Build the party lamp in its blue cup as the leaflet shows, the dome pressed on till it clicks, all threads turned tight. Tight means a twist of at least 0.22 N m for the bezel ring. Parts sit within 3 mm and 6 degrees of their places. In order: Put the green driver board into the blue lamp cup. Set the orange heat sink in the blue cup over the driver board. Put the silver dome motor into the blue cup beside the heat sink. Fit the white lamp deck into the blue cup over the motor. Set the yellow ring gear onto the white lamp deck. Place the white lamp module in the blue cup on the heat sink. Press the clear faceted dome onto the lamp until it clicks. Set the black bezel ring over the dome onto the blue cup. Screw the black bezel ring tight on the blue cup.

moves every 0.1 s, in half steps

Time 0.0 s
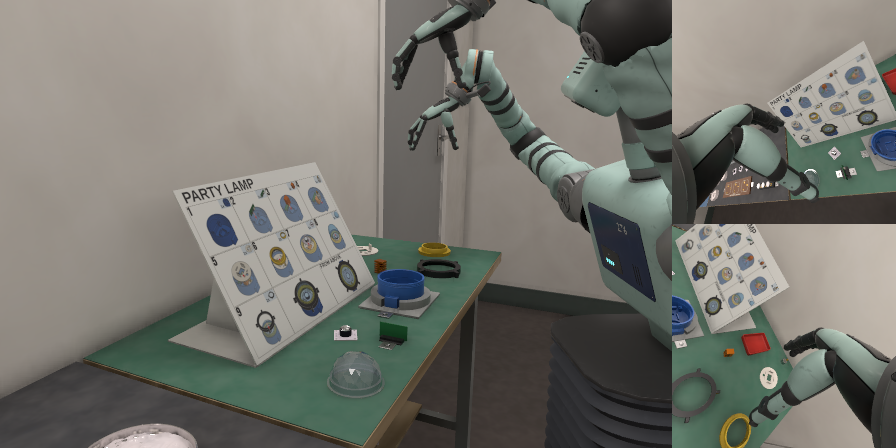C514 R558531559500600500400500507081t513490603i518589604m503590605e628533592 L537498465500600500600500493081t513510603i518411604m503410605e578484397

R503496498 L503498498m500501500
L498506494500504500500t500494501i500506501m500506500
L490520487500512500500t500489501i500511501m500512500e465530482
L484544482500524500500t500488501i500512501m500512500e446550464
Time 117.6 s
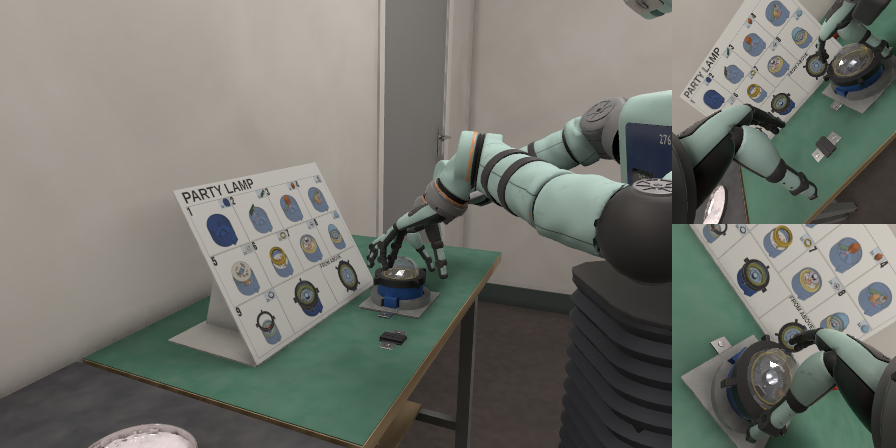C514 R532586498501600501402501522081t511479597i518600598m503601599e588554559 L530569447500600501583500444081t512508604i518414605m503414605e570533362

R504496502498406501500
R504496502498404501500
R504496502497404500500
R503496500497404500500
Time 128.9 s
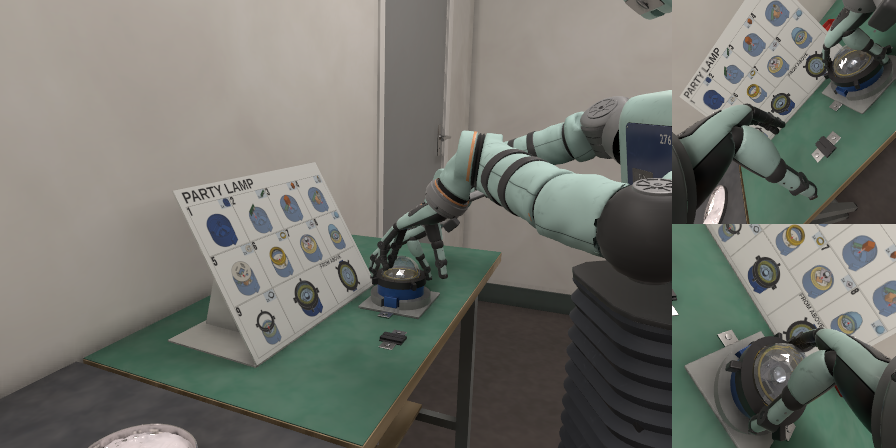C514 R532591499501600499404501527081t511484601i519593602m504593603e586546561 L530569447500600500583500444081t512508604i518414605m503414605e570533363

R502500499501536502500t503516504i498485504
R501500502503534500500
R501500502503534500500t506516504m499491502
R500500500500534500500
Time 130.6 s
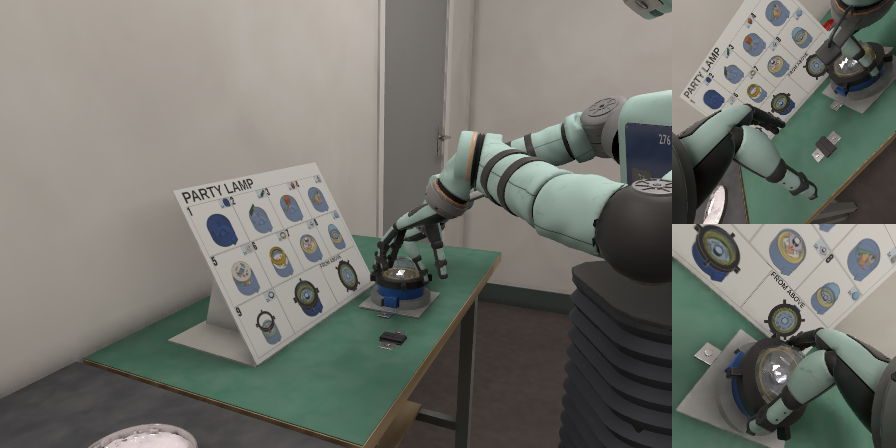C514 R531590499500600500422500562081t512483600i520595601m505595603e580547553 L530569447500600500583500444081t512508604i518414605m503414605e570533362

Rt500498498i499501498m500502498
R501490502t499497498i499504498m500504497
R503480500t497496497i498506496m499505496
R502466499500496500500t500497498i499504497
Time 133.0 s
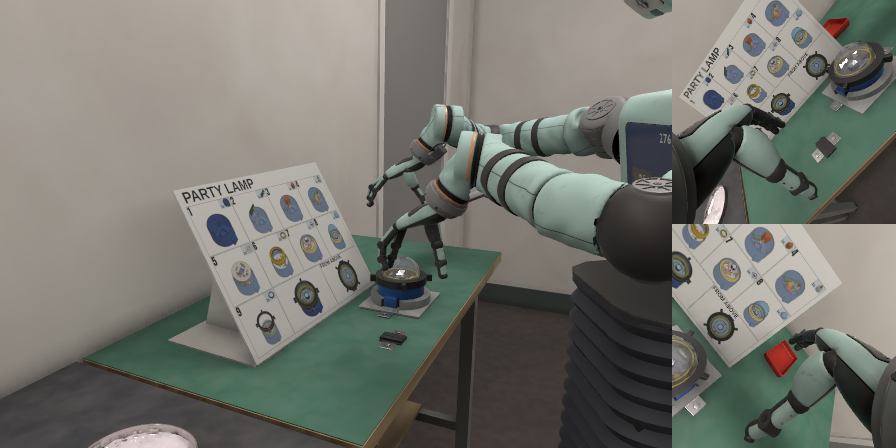C514 R533561529500600500406501535081t513479597i518600598m504601598e600531580 L530569447500600500583500444081t512508604i518414605m503414605e570533362

hold
hold
hold
hold
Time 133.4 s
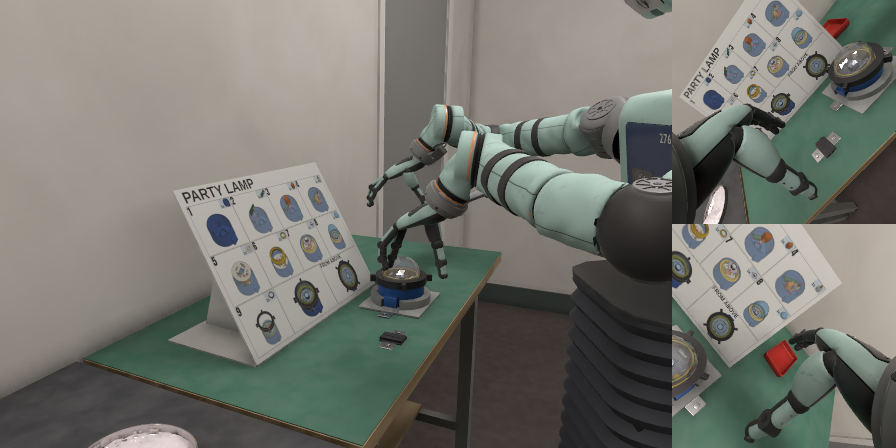C514 R533561529500600500406500535081t513479597i518600598m504601598e600531580 L530569447500600500583500444081t512508604i518414605m503414605e570533362

hold
hold
hold
hold
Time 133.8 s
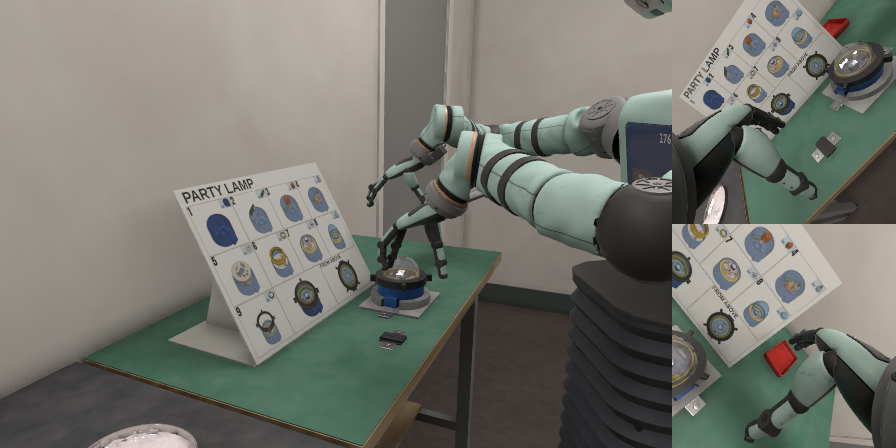C514 R533561529500600500406500535081t513479597i518600598m504601598e600531580 L530569447500600500583500444081t512508604i518414605m503414605e570533362

done
